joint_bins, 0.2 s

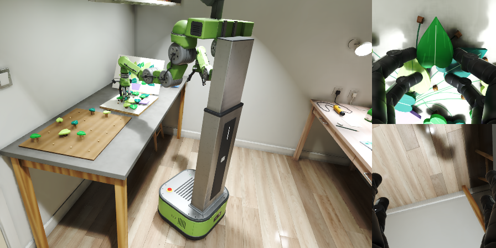R joints 36 -19 83 52 113 157 63, 410 -430 135, 0 1 -100, 97 24 0, 126, tips 18 -74 147, 18 74 147, -18 74 147, -18 -74 147. L joints -5 25 42 31 137 121 -58, 630 155 61, 0 2 -100, 93 -36 0, 42, tips 18 30 146, 18 -28 146, -18 -23 146, -18 23 146. Torso joints 701. Base. Camera -708 1168 714, 53 -72 -45, -77 -63 10

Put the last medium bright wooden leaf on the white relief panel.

128 128 128 128 128 128 128 255 128 128 128 128 128 128 128 128 128 128 128 128 128 127 126 129 130 125 129 55 128 128 128 128 128 128 128 128 128 128 128 128 128 128 128 128
